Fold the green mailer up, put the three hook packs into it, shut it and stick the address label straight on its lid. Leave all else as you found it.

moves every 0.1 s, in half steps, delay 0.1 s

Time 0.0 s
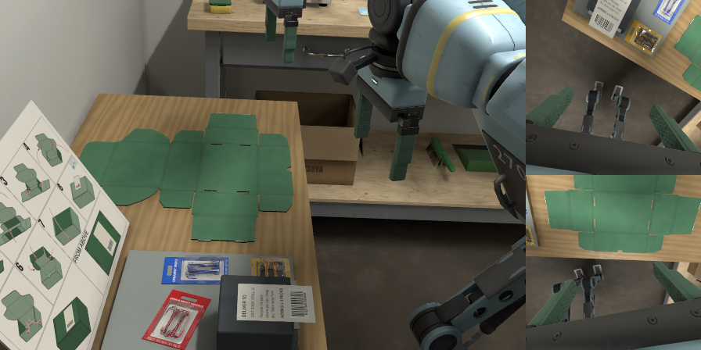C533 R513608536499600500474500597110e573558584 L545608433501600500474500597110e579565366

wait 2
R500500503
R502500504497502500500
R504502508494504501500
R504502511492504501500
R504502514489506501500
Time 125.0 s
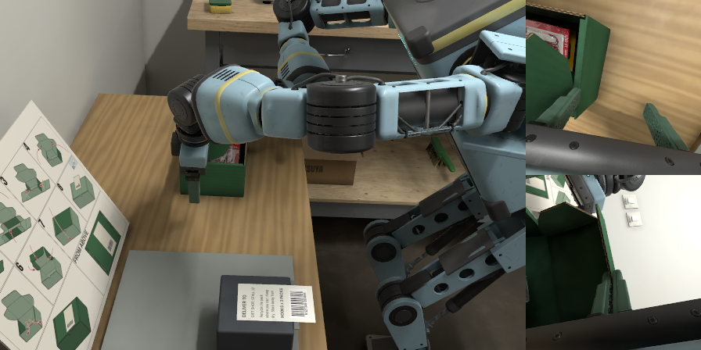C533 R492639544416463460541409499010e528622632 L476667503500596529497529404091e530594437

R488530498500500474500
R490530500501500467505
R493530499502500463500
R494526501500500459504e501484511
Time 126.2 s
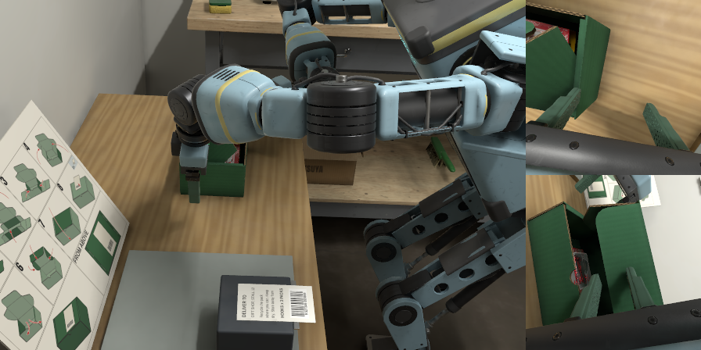C533 R494652544413528460469405501036e529614639 L476667503500596529497529404091e530594437

R504518501499500463500
R506518499501500464500
R504520501501500470500
R504524501499500476500
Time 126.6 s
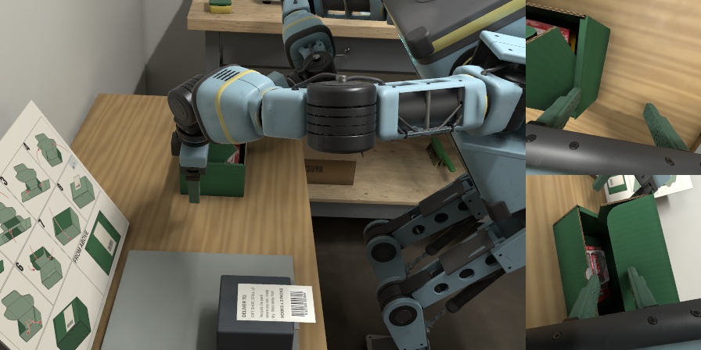C533 R496655544422548460447415501040e529609640 L476667503500596528497528404091e530594437

R506526499499502479500
R507526501501502483500
R507526501501500486500
R507526501500500487500
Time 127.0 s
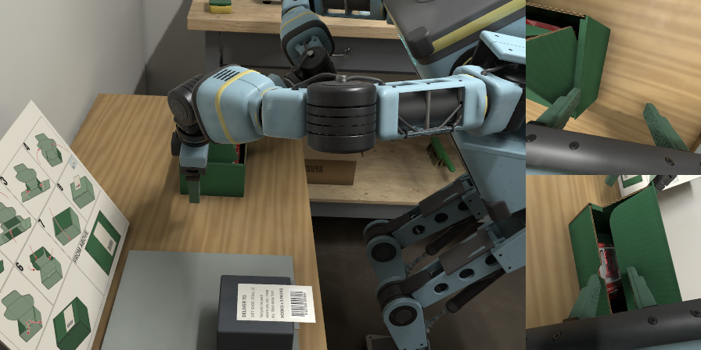C533 R498660543429558460436423502040e529610640 L476667503500596529497529404091e530594437

R502518501
hold
hold
R499498502501502483500e497474500
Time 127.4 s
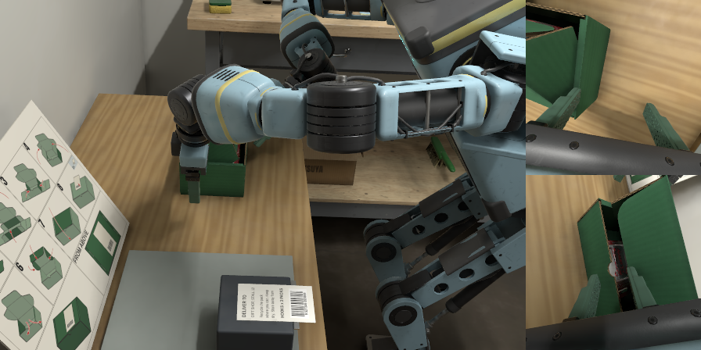C533 R499662544431560460433425502040e529611640 L476667503500596529497529404091e530594437

R502490501500502469500
R502486501499502463500
R502490501499500460500
R499490502499500460500
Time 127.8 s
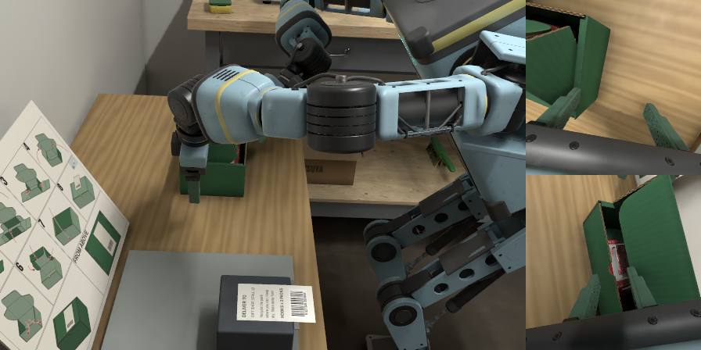C533 R500660544445573460419441502039e529602641 L476667503500596529497529404091e530594437

R497490500499500460500e502462504
R497490500496500461500e501468498
R497490500496500461500
R499492502495500462500
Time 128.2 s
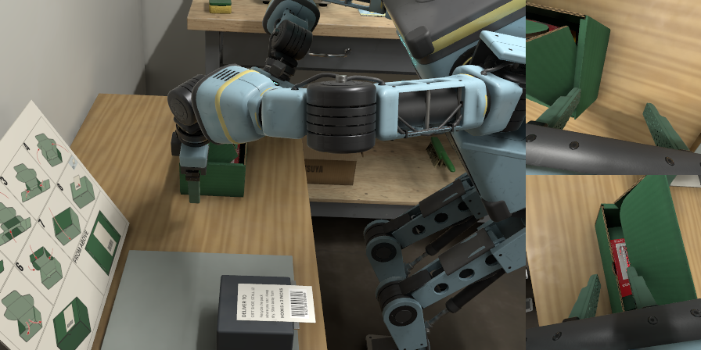C533 R501658544468585458406466503039e530597641 L476667503500596529497529404091e530594437

R497490500495500462500
R496492502491500464500
R496494499485500467500
R497498495476500478500
